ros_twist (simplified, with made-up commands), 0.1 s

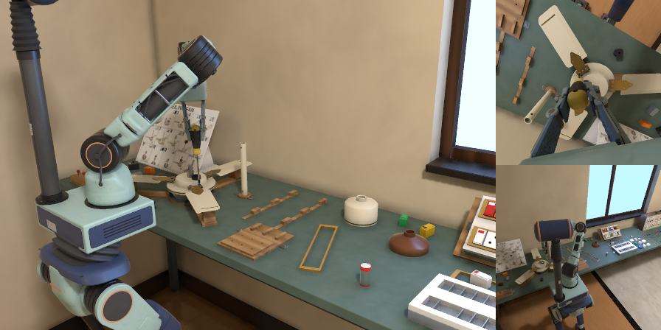R 431 84 261, 0 -2 -100, -67 74 -2, 31. Base. Camera -651 -1167 689, 69 65 -31, 67 -74 -3

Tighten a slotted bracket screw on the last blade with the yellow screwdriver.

twist: {linear: {x: -0.001, y: 0.001, z: -0.010}, angular: {x: 0.00, y: 0.00, z: 0.00}}
gripper: {position: 0.022}
cmd_vel: {linear: {x: 0.000, y: 0.000}, angular: {z: 0.00}}
